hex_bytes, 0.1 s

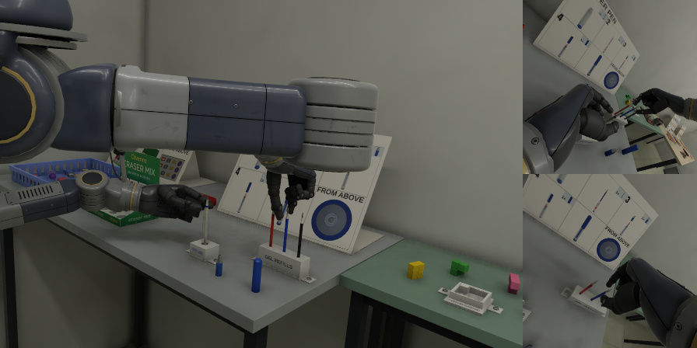R 68 261 859, 7 99 8, 65 -11 76, 9, tips 15 30 124, 16 63 125, 6 44 74, -10 40 66, -21 39 59. L -103 278 902, 83 9 -55, -55 -7 -83, 9, tips 15 -30 124, 15 -64 125, 6 -44 74, -10 -40 66, -21 -39 60. Base. Camera 1248, 2 22 98, 100 -8 0

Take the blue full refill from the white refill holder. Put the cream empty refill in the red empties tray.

7FF7FA836800800800F2E80182A7F48007D97FE8008008008008008008008008007FE80080C800800800E82800800800800800800800800800800800800800800800800800800
